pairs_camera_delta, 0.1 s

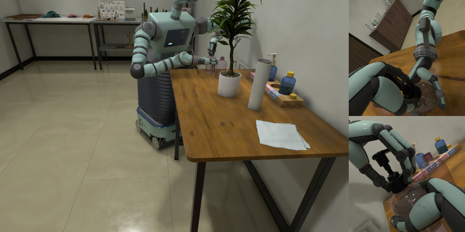R 246 -351 1394, 70 -14 70, 69 36 -63, 35, tips 17 17 103, 19 66 104, 5 62 106. L 236 -389 1354, -2 87 49, 58 -39 71, 23, tips 14 -22 104, 20 -59 105, 3 -56 104. Base. Camera 1180, 2 -87 -49

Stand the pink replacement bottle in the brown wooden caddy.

R: position x=+1 y=+5 z=+2 rotation rx=+0.4 ry=-0.7 rz=+0.2 grip=-15 thumb thumb_x=-1 thumb_y=+25 thumb_z=-6 index index_x=-2 index_y=-14 index_z=-1 middle middle_x=-1 middle_y=-10 middle_z=-3 | L: position x=+0 y=+0 z=+1 rotation rx=+0.2 ry=-5.7 rz=-3.2 grip=+1 thumb thumb_x=+4 thumb_y=+0 thumb_z=+0 index index_x=+0 index_y=-3 index_z=+0 middle middle_x=+0 middle_y=-1 middle_z=-1 | base forward=+0 left=+0 turn_left=+0.0
